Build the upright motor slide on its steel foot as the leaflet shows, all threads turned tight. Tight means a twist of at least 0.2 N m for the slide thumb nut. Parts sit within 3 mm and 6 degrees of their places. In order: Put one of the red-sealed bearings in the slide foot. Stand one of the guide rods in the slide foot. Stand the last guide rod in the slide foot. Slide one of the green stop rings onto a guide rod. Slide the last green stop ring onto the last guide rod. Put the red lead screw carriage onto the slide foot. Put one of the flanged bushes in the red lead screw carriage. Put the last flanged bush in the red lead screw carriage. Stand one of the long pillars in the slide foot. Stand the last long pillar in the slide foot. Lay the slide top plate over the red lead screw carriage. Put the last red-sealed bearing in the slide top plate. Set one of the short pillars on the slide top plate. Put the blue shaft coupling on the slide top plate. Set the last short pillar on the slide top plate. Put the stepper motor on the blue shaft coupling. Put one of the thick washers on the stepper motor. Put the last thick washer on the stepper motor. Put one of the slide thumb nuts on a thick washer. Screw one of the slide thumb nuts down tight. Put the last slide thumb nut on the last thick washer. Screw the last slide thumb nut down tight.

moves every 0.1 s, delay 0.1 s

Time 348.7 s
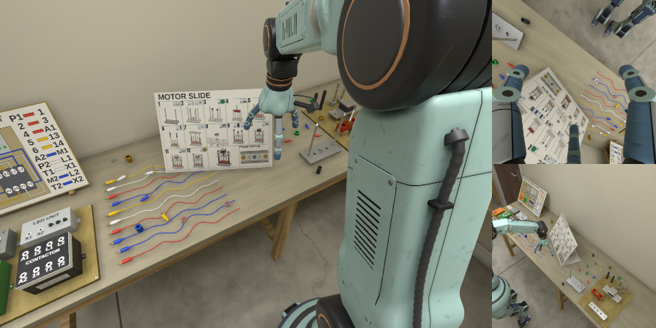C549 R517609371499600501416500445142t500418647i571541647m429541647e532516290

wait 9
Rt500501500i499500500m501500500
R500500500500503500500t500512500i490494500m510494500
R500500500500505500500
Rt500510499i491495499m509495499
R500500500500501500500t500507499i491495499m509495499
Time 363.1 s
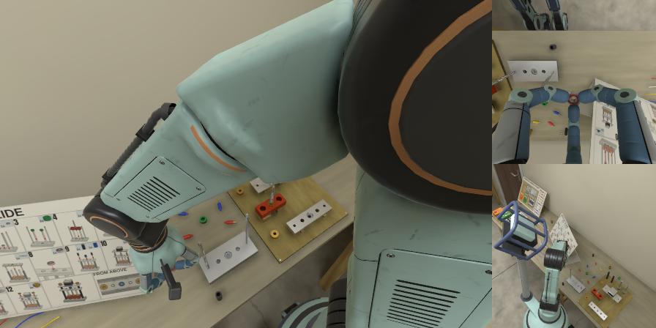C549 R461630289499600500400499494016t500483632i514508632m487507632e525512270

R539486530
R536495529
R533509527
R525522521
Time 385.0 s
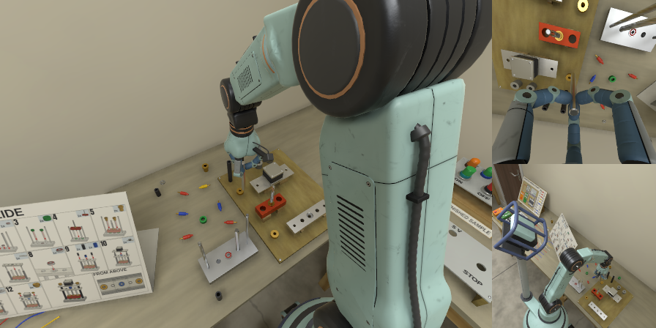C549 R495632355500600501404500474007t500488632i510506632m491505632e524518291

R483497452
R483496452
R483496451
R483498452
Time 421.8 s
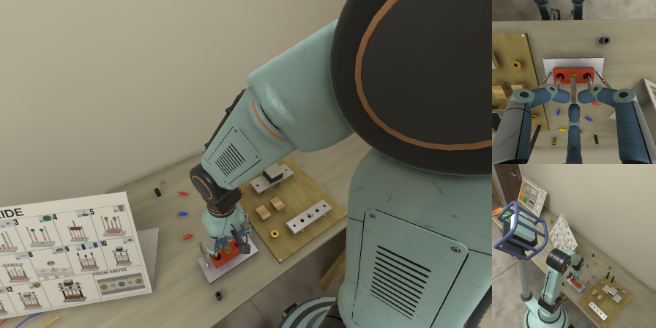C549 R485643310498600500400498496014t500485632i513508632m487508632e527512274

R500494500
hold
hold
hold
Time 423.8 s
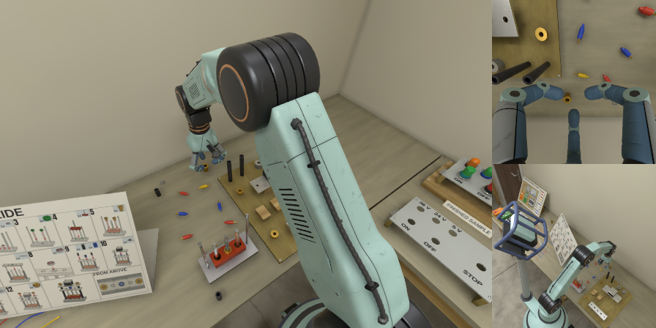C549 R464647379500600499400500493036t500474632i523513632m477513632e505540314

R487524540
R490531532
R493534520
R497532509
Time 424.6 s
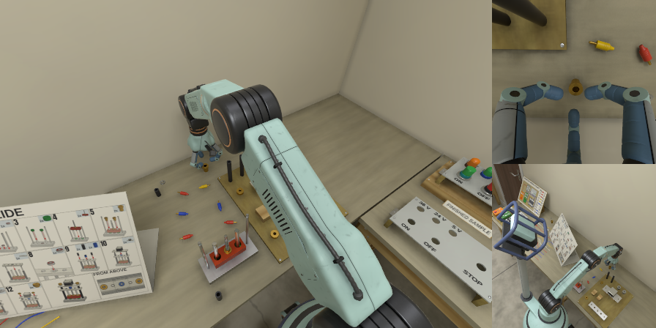C549 R458665397500600500400500493036t500474632i523513632m477513632e499566329

hold
R498510499
R497519498
R498520499
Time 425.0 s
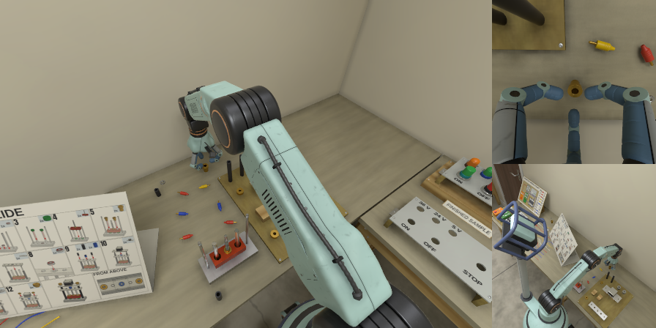C549 R458668396500600500400500493036t500474632i523513632m477513632e498566329

R499514500
R500508500
hold
hold
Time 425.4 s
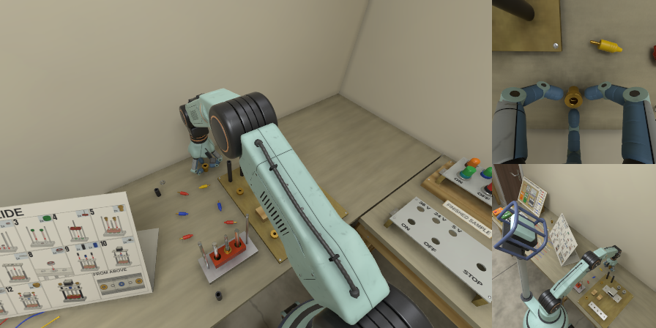C549 R457673396500600500400500493036t500474632i523513632m477513632e497570330

Rt500505500i496498500m504498500
hold
Rt500505500i496498500m504498500
Rt500503500i496498500m504498500
Rt500503500i496498500m504498500
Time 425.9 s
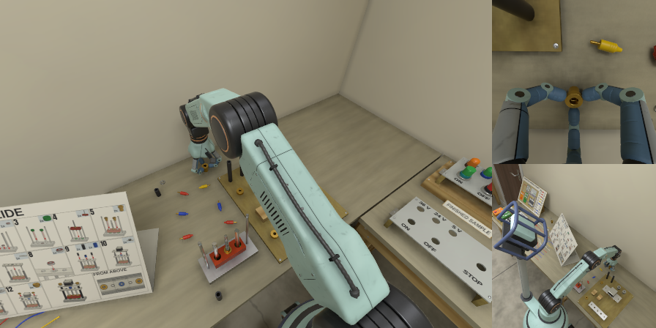C549 R457673396500600500400500493027t500479632i519511632m481511632e497570330

Rt500503500i496498500m504498500
Rt500498500i501500500m502499500
Rt500501498i496498497m503498497
Rt500505496i492495494m507496494
Rm507496496
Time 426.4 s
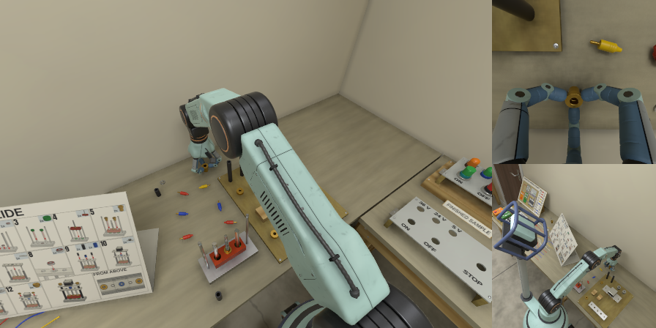C549 R457673396500600500400500493024t500479632i518510633m484509633e497570330

R501498500t500505498i493496496m506497497
R502486500
R506473501i494496497
R518465503
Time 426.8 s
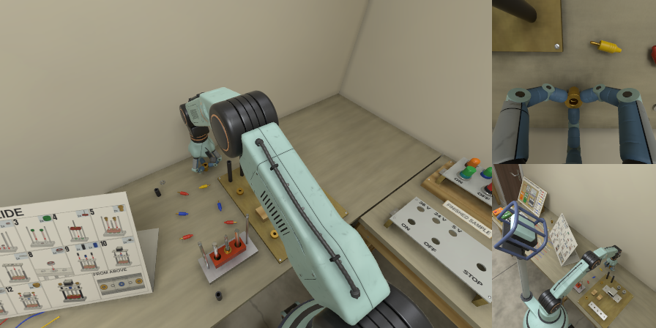C549 R458671396500600500400500493021t500481632i516509631m484509631e498568330

R530463505
R540469506t500505497i492495495m507496496
R546477507t500506496i491494494m508496495
R549481507t500507496m509495495
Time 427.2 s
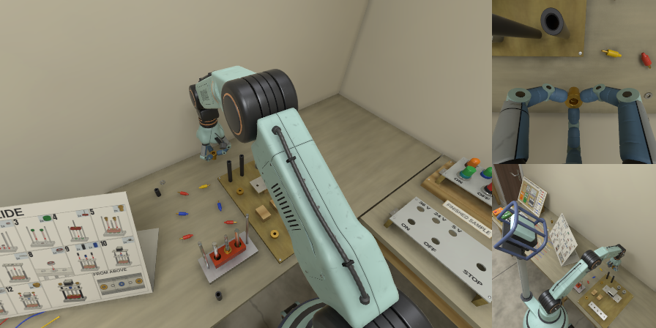C549 R470656398499600500400499493021t500481632i516509632m484509631e505556328

R549482508
R549482508
R549482507
R548481506
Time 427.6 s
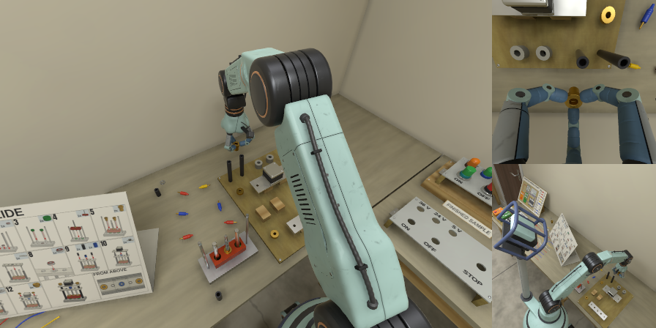C549 R491648402499600500400499493021t500481631i516509632m484508632e516548327

R550481504
R549481501
R549481498
R549481495
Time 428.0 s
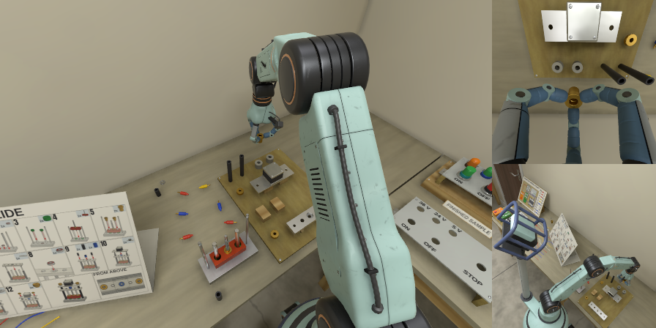C549 R513640404499600500400500493021t500481631i516509632m484508632e526542325

R549481492
R549482490
R547482490499499499500
R548481490
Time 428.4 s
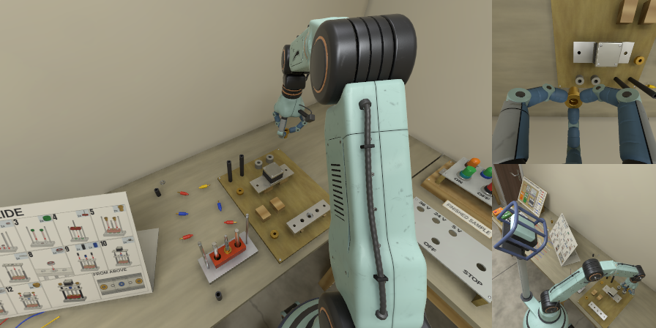C549 R534632401500600501400500493021t500481631i516509632m484508632e536535320

R548482490
R548482490500500500500
R545485491
R534496493
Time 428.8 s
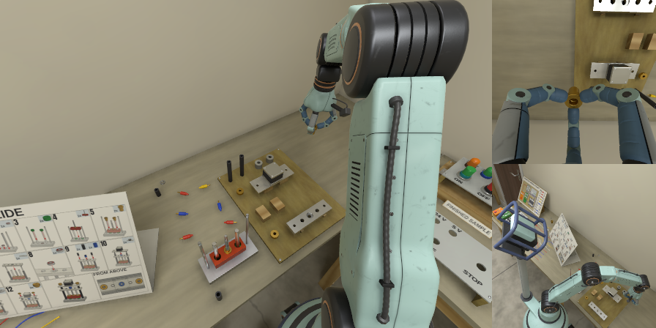C549 R556624396500600500400500492021t500481631i516509632m484508632e544531316

R522508495
R510509498i492493494m509496494
R503504500
R500500500t500505497i493494495m508497495
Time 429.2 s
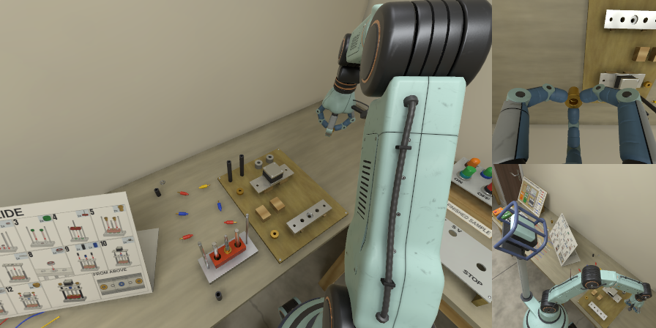C549 R566625394500600500400500492021t500481632i516509632m484508632e548531315

Rt500504498i495495497m506498497
hold
B498503500
Ri494496496 B495510500
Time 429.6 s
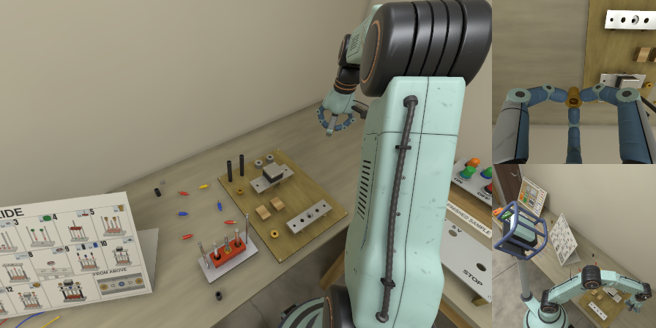C549 R567625394500600500400500492021t500481632i517508632m485509631e548531315

B491517500
B488523500
B485527500
B483531500
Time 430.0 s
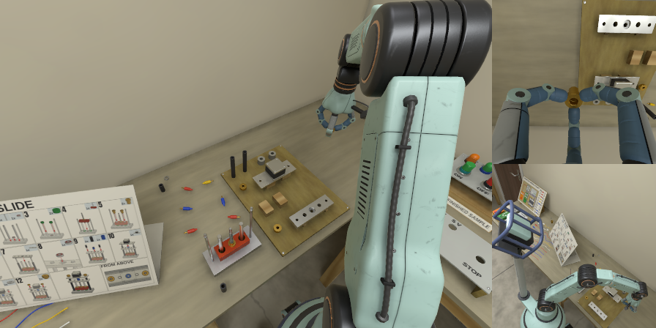C549 R566625394500600500400500492021t500481632i517508632m485509631e548531315

B482534501
B482534501
B483532500
Rm505496497 B485529500
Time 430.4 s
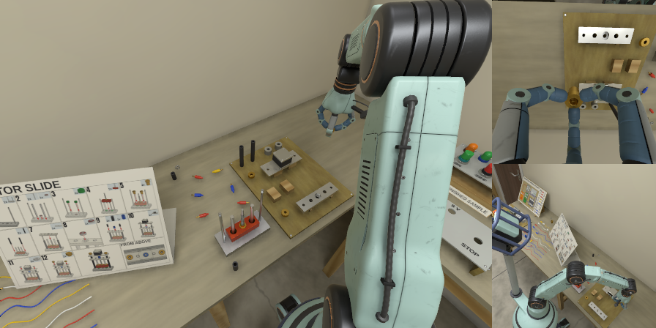C549 R567624394500600500400500492021t500481632i517508632m485509631e548531316

B487525500
B489520500
B493514500
B496507500
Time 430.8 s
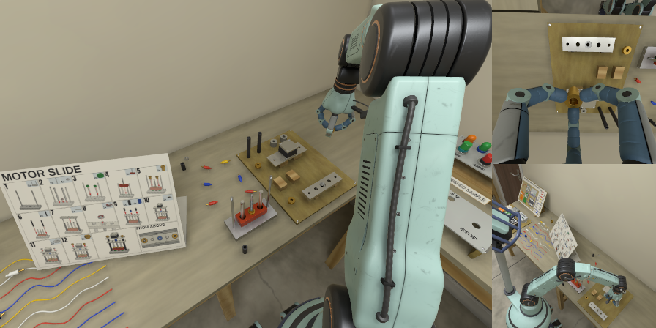C548 R567624395500600500400500492021t500481632i516508632m484508632e548531316

B499503500
B500504500
B501510500
B500516500
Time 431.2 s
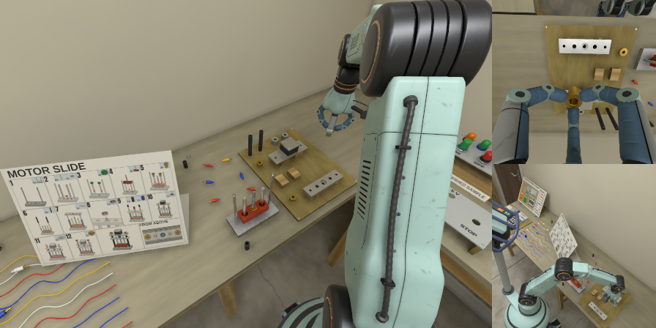C549 R566625394500600500400500492021t500481632i516508632m484508632e547531315

B500521500
B500525500
B500528500
B500531500
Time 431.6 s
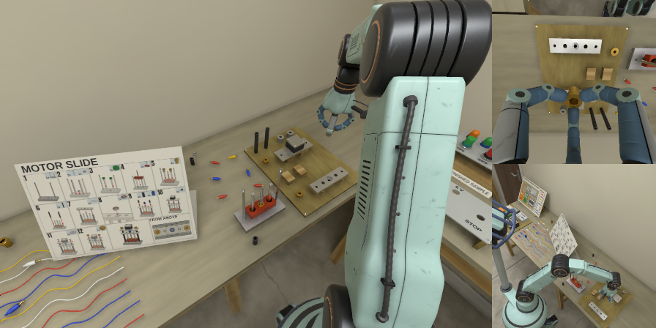C549 R566625394500600500400500492021t500481632i516508632m484508632e548531315

B500533499
B500536499
B500537500
B500536500
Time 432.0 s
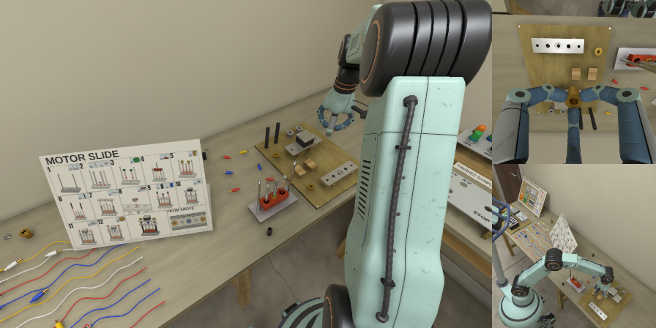C549 R566625394500600500400500492021t500481632i516508632m484508632e548531315

B500536499
B500535499
B500532500
B500530500
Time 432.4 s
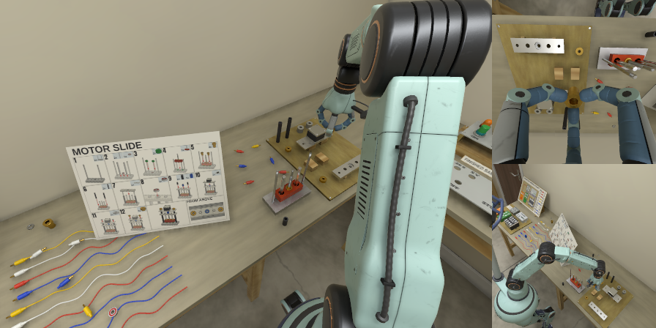C549 R566625394500600500400500492021t500481632i516508632m484508632e548531315

B500527500
B500522500
B500518500
B500513500
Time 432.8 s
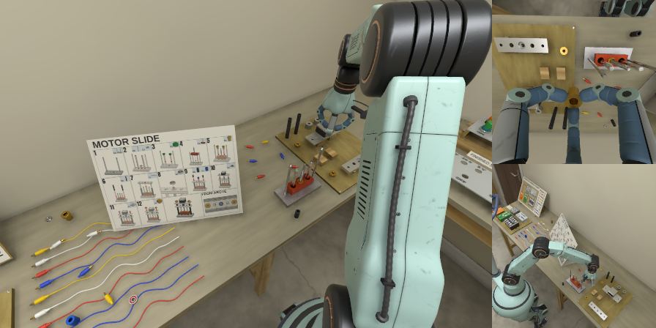C548 R567624394500600500400500492021t500481632i516508632m484508632e548531316

B500508500
hold
B503504500
B506509499
